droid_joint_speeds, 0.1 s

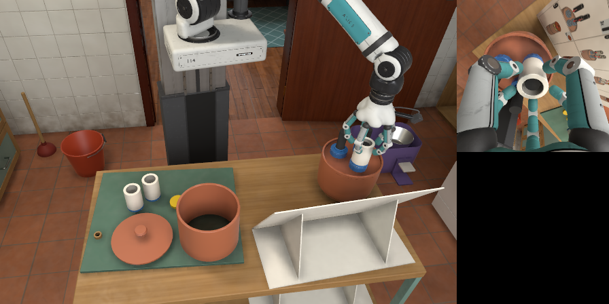R joints -34 47 76 1 56 127, 600 361 231, 0 1 -100, -7 -100 -1, 58, tips 0 -37 146, 36 -12 146, 22 30 146, -22 30 146, -36 -12 146. Torso joints 855. Base. Camera 1265 -246 922, -71 21 -67, 28 96 1

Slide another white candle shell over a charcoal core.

[0.11, -0.41, 0.27, 0.00, 0.14, -0.11, 0.63, 0.000, 0.000, 0.000, 0.000, 0.000, 0.000, 0.000, 0.000, 0.000, 0.000, 0.000, 0.000, 0.000, 0.000, 0.000, -0.001, 0.000, 0.000, 0.00]
